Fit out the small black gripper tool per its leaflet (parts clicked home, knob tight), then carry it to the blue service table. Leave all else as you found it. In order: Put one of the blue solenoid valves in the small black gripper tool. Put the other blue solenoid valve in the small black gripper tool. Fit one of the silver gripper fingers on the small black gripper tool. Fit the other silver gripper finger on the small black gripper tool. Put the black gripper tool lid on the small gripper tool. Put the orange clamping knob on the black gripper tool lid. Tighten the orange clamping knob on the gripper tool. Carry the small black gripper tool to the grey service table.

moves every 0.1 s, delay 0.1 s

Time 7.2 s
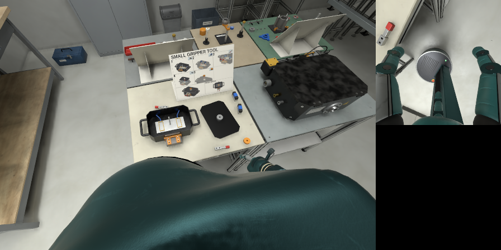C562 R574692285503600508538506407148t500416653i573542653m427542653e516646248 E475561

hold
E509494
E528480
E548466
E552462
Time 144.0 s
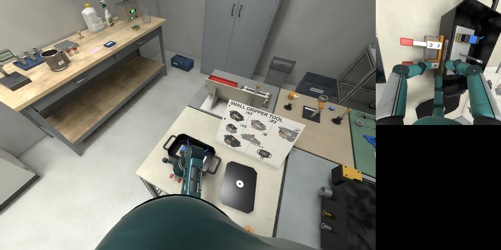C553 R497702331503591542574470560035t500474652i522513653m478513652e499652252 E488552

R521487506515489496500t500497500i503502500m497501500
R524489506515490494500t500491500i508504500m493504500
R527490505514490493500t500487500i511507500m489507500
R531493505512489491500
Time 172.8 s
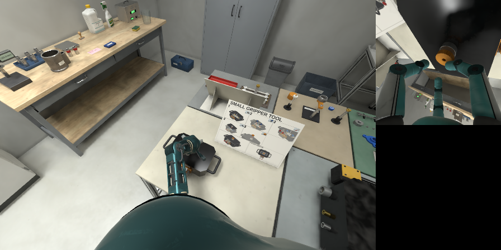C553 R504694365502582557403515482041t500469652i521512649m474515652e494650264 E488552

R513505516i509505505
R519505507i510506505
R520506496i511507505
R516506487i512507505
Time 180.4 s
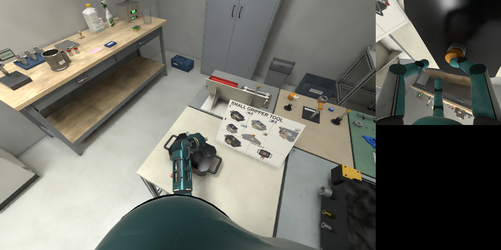C553 R511693366499582557402511481052t500467652i532518654m472516652e498650265 E488552

R513504498494491493500
R510505496492487492500i506504501
R501504497492484493500i507504501
R496503496491484494500i506504501
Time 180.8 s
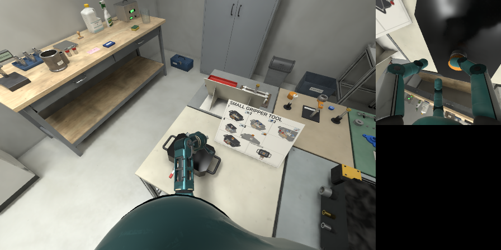C553 R510693364496588547409516461054t500466652i532519655m471517652e496650264 E488552

R494503496491484494500i506503500
R495503497491484495500i505503500
R497504497491485495500i503502499
R498503498491485495500i500500499
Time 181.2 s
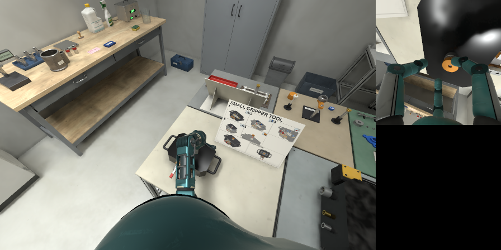C553 R509695362494594535420516442057t500466652i536521654m471517652e498649266 E488552

R497501498491485496500i495497498
R497500498491485496500i494497499
R497501498491485495500
R496501498491485495500
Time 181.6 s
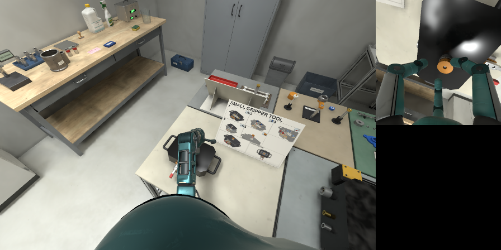C553 R508695361494598521436512424053t500466652i531518653m471517652e498648270 E488552

R496502498491485496500
R496502498491485496500
R497503498491486496500
R496505498492486496500
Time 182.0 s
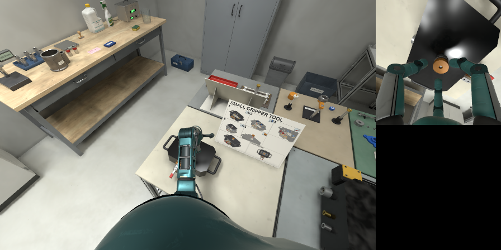C553 R506696360498600505456504410052t500466652i530517653m471517652e497646275 E488552

R497510498494489497500
R498515498496493498500
R499514499498497499500
R499510500
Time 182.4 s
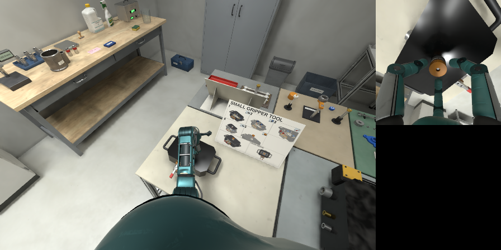C553 R506701359501600499465500406052t500466652i530517653m471517652e498645277 E488552

R500505500
R500502500
hold
Rt500503500i497498500m502499500
Rt500508500i492495500m507496500
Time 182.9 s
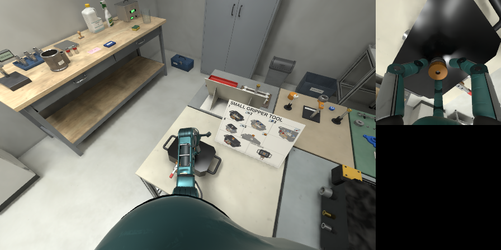C553 R505703359501600500465500406052t500466652i530517653m471517652e497645277 E488552

Rt500512500i489494500m510494500
Rt500508497i489494496m511494496
Rt500519491i476486487m524486487
Rt500529484i466480475m535480475
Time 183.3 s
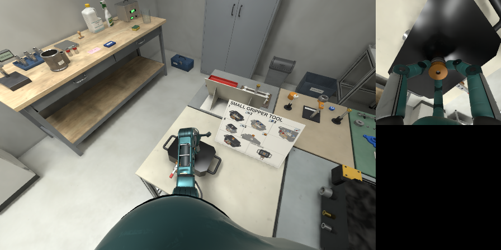C553 R505703359501600500465500406035t500474652i522513652m478513652e497645277 E488552

Rt500529484i466481475
Rt500523489i473484483m527484483
Ri472484482
Rt500525487i469482479m530482480
Rt500522489i472484482m527484483
R500499499500502500500t500527486i467481477m532481478
R500499499500516500500t500526486i468481477m531482478
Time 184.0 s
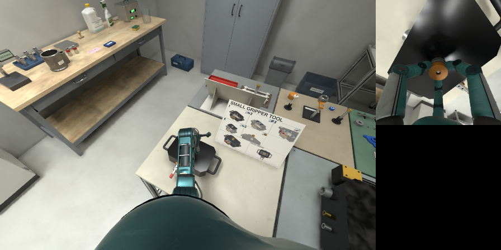C553 R505703359501600500464500407032t500475651i521512651m479512651e497645276 E488552

R500499499500532500500t500522489i473484482m527484483
R500499499500545500500t500525487i469482479m530482480
R500499499500552500500t500528484i466480475m533480475
R500499499500555500500t500530483i465479473m535480474
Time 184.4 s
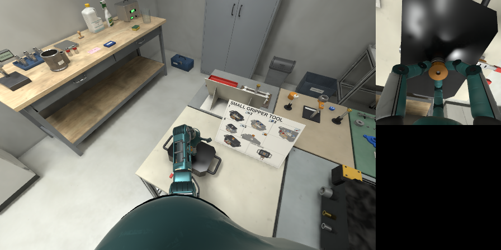C553 R505703359500600500419499441032t500475651i521512651m479512651e495642283 E488552

R500499499499555500500i465479473
R499499500499550500500
R499498501500543499500i466480475m536479473
R499498501500532499500
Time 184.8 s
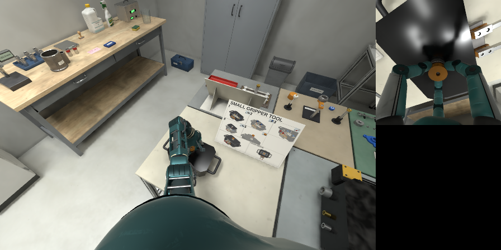C553 R505703359500600500401500512032t500475651i520511651m479512651e493633295 E488552

R501499500499521500500
hold
R499499498500505500500t500529484i464479473m534480474
R499499498500503500500
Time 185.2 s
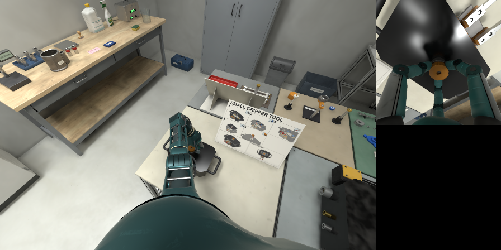C553 R505703359500600500403500523032t500476651i522512651m480512651e492629299 E488552

hold
hold
R500500499500501500500
R500501500500500500500t500522489i471483482m528484482
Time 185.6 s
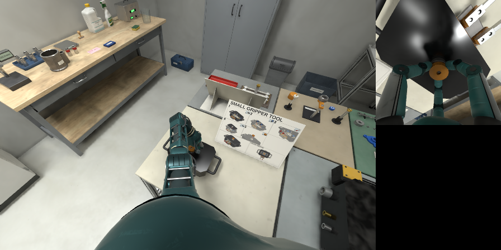C553 R506703359500600499403500522032t500477651i522513651m480512651e493629299 E488552

Rt500508497i489493496m510494496
Rt500499500i500500501m500500501
Rt500499500i501500500m499501500
Rt500498500i501500500m499501500
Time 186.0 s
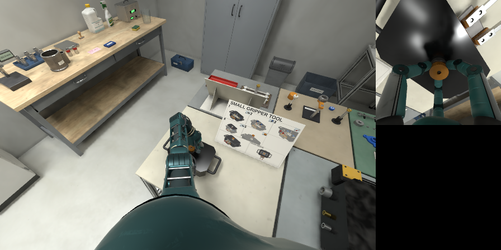C553 R506703360500600499402500522036t500474651i524514652m478513652e493629300 E488552

Rt500498499i501500499m498501499
Rt500496500i502501500m497502500
Ri503502500
R500500500t500498500m497502500
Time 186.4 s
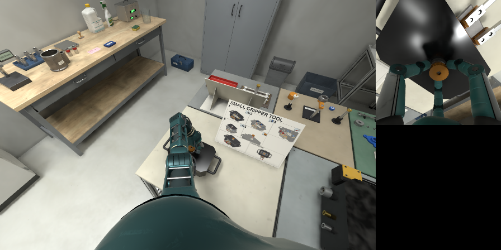C553 R506703359500600499403500523041t500471651i525515652m475514651e493629300 E488552

Rt500498501m497502501
Rt500497501i502501500
Rm498501501
Rt500498501m498501501
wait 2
Rt500497501i503502501m497502501
Rt500485504i513508504m487508503
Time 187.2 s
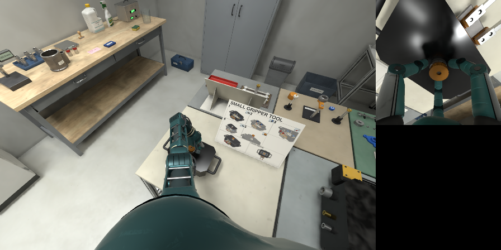C553 R506703359500600499403500523050t500467653i529517652m471517653e493629300 E488552

Rt500468504i529517504m471516503
Rt500459500i538522500m462522500
Rt500466497i533519497m467519497
Rt500478496
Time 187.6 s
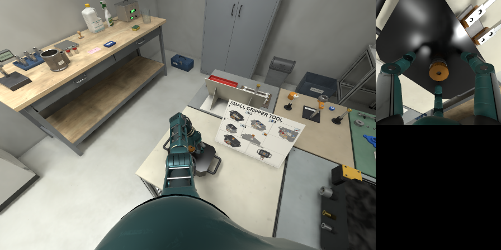C553 R506703359500600499403500523141t500422654i569540654m432540655e493629300 E488552

Rt500488497i508505497
hold
hold
Rt500501500
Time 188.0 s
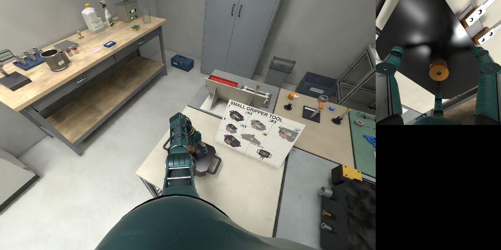C553 R506703359500600499403500523148t500414652i573542653m427542653e493629300 E488552

R503497501500500502500t500512500i495497500m505497499
R507491504501499506500t500514500i490494500m510494499
R513486507502498510500t500512500i490494500
R519485508503496514500t500507500i490495500m509495500
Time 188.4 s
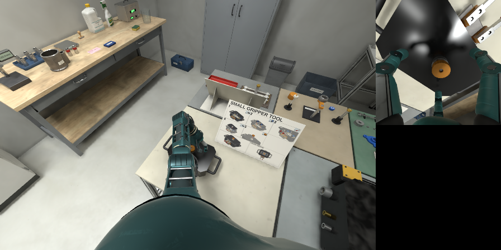C553 R508700361492600501403492522130t500428652i564537653m436537652e497629299 E488552

R524486507505494516500t500505500i490494500m510494500
R527488505507493516500t500505500i490494500m511494500
R528490501508492515500t500505500i490494500m510494500
R528491498509491514500t500507500i490494500m510494500
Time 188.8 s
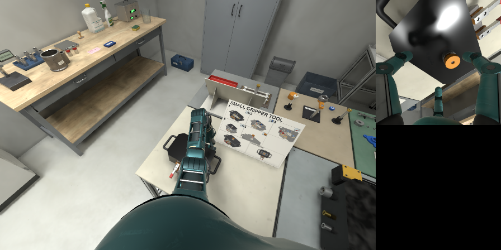C553 R518695363469595508406469510108t500434653i553530653m447530652e507632296 E488552

R529493495511490512500t500507500i490494500m511494500
R530494491513490510500t500508500i490494500m510494500
R529497487514490509500t500508500i490494497m510494497
R528498484515491508500t500509500i490494492m510494492
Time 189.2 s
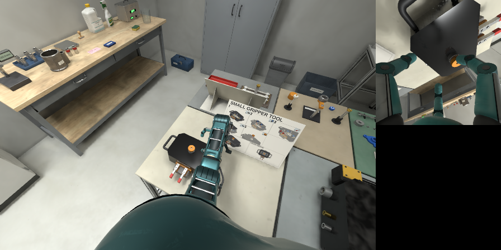C553 R530692360453586518412454490084t500443653i541523652m459524652e516636287 E488552

R527500480515491507500t500509500i490494488m510494489
R525502476516491505500t500510500i489494487m511494487
R523504473516492504500t500512493i490494491m510494491
R520505469516492504500t500512489i495497495m508496495
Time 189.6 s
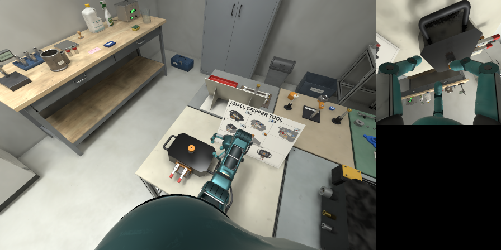C553 R541692349442576531419453465051t500459649i526515637m474515637e520642274 E488552

R517504468516492505500t500512485m502499498
R514503467517492505500t500511489i498499499m502499499
R511501470515492505500t500509494i498499500
R507500477512493504500t500503502i496498498m504498498
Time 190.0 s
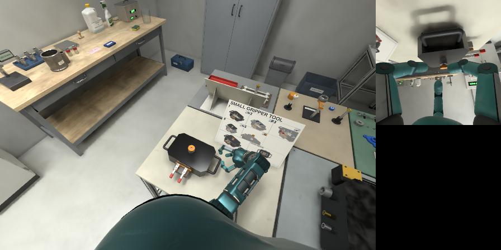C553 R546693338435565539426457448040t500471636i524514636m476514636e521646262 E488552

R504499485508495503500t500503502i488493493m513493493
R501500490505497502500t500496501i500500501m500500501
R500500495t500502497i502501502
R500500498t500502498
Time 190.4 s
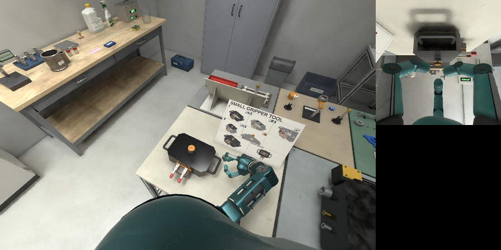C553 R547693333431559541430460441034t500471638i520512635m480511635e522647259 E488552

Rm497502501
hold
hold
R500502500
R500508500e501507501
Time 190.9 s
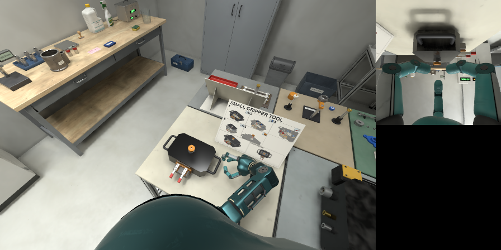C553 R547693333431559541430460441035t500474637i522513636m477513636e522647259 E488552

R500516500e501516500
R500523500e501522500
R500526500e501522500
R500524500e501521501
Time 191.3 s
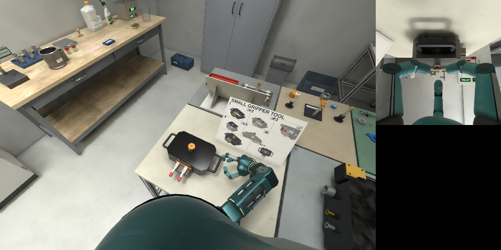C553 R547694333431559541430460441035t500474637i522513636m477513636e522647259 E488552

R500521500e501521500
R500521500e500521500
R499521500e500521500
R499520500e500521500
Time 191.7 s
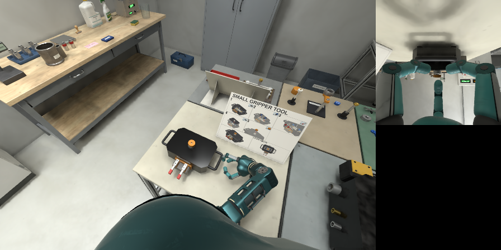C553 R547694333431559541430460441035t500474637i522513636m477513636e522647260 E488552

R500515500e500521500
R500507500e500514500
Re500506500
hold
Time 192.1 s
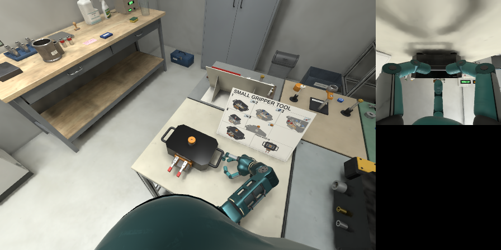C553 R547692333431559541430460441035t500474637i522513636m477513636e522647259 E488552

hold
R497503502
R494505504500499501500
R492507506
R491508507501499500500
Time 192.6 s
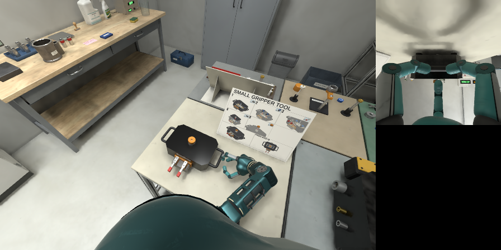C553 R546694334430559540431459440035t500474637i522513636m477513636e522647260 E488552

R489510507
R488510507
R489510506
R491510505
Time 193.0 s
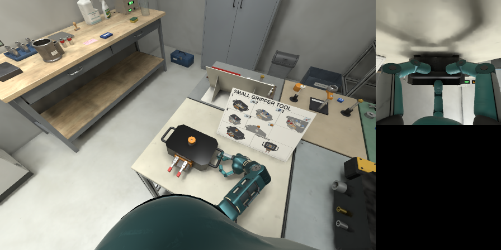C553 R541698337430558540432460439035t500474637i522513636m477513636e520647261 E488552

R494508504
R496506502
R498503501
hold
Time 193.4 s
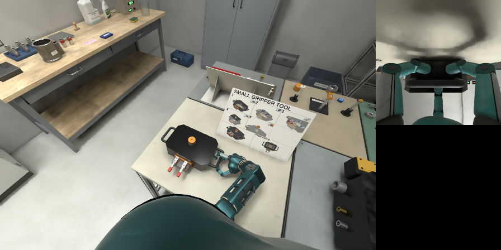C553 R539701338430558540432460439035t500474637i522513636m477513636e519647261 E488552

hold
Rt500503500i498499500m502499500
Rt500506500i496498500m504498500
hold
Rt500504500i496498500m504498500
